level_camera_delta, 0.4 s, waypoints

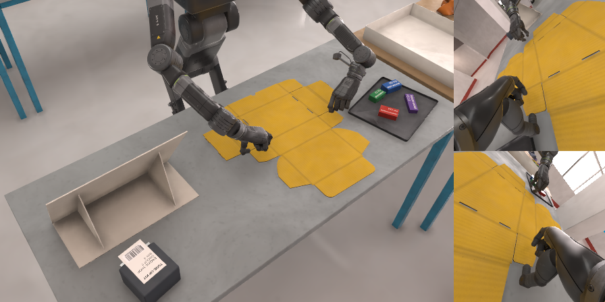R 115 1092 1025, 15 99 -3, 93 -13 35, 28, tips 16 17 106, 16 77 107, 6 44 75, -10 40 67, -21 39 60. L 434 1093 1242, -3 99 -14, 67 13 73, 28, tips 16 -17 107, 16 -77 108, 6 -44 75, -10 -40 66, -21 -39 60. Base. Camera 1117, 1 73 68, 100 -1 0

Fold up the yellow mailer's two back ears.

R500525500499500500499t500500500i499500500m500500500l501500500 L500525501500500499501t500500500i500500500m500500500r500500500l500500500 B500500500
